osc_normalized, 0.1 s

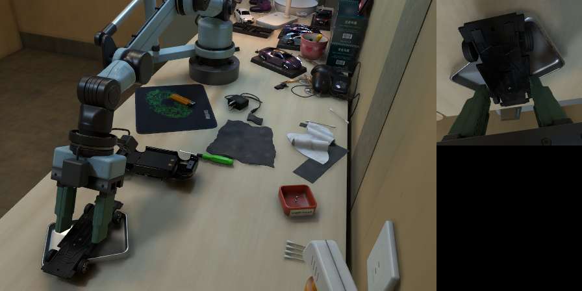R 487 -489 43, 36 -35 -87, 69 72 -1, 53. Camera 901 -485 484, -70 40 -60, 47 88 4

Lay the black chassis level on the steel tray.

[0.000, 0.000, 0.000, 0.000, 0.000, 0.000, -0.04]
